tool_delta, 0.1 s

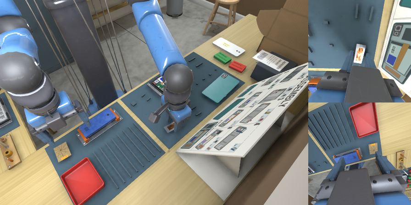R -260 446 244, 0 100 0, -84 0 -55, 94. L 45 556 324, 0 100 0, 51 0 -86, 37. Base. Camera 581, -4 80 60, 100 4 0

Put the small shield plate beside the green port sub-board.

R500500500 L501499506499500500500 B500500500
